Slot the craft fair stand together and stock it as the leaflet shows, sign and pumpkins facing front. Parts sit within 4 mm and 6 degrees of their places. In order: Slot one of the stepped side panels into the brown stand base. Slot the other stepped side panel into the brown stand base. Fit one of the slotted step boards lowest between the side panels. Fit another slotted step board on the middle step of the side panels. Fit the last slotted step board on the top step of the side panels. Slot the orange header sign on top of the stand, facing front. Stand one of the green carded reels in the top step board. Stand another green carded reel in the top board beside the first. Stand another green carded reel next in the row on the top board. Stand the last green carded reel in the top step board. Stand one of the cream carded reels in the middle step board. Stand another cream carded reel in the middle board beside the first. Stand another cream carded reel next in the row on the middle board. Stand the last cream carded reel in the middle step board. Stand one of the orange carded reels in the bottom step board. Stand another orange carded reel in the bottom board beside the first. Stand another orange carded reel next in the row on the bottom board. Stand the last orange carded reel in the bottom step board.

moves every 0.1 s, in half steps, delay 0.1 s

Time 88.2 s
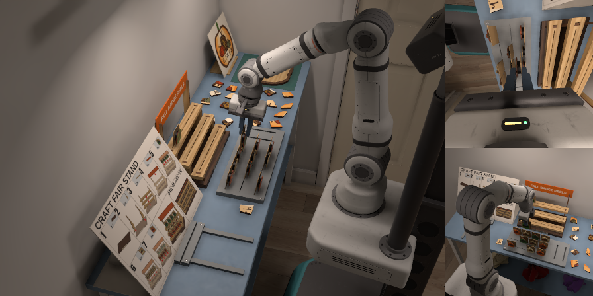C541 R511761571493600503404492527012e583655534

R394480541
R394486541
R394492541
R396498543
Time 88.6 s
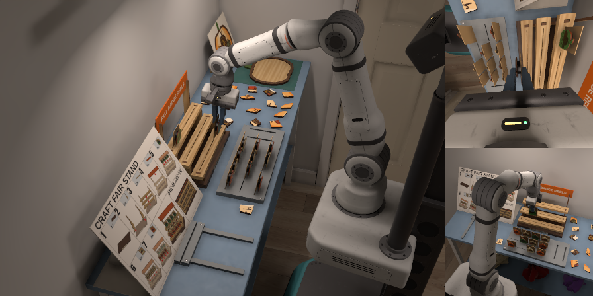C541 R489757580493600503404493527012e566662542

R402504540
R412508536
R432510526
R454512517
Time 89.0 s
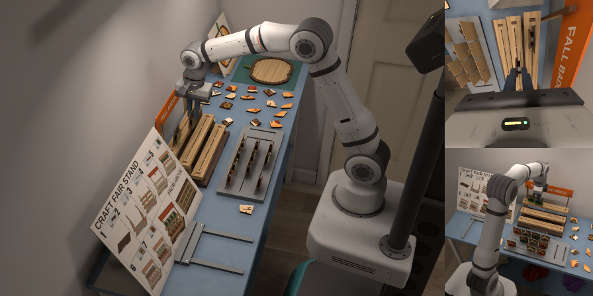C541 R470758588493600503404493527012e551671549

R477512510
R488510505
hold
R500502500
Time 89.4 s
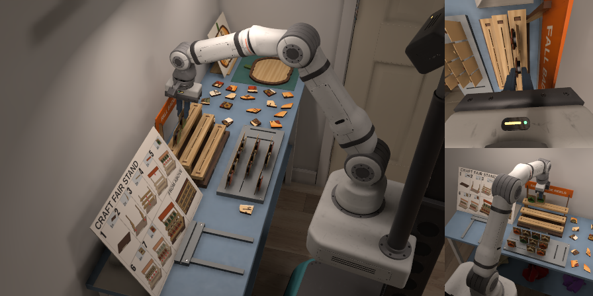C541 R465760590493600504404492527012e548673550

hold
hold
hold
R501504499
R503506500
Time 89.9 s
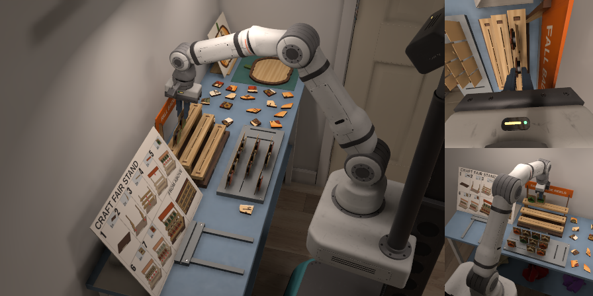C541 R465761590493600504404492527012e548673550

R503508500
R500506500
R500504500
R500502500
